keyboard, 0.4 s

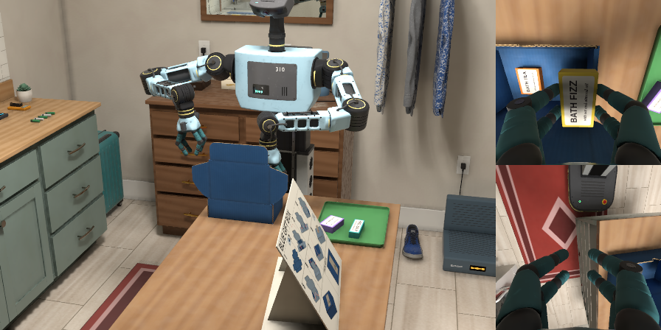R -216 823 2301, 13 99 -4, 94 -14 -32, 26, tips 18 -21 131, 19 21 131, -19 21 131, -19 -22 131. L 62 865 2068, 1 100 0, 96 -1 -27, 44, tips 19 30 130, 19 -30 131, -19 -31 131, -19 30 131. Base. Camera 1842, 0 36 93, 100 1 0

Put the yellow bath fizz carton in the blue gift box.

R> a1 L> a18 f60 w3 x15
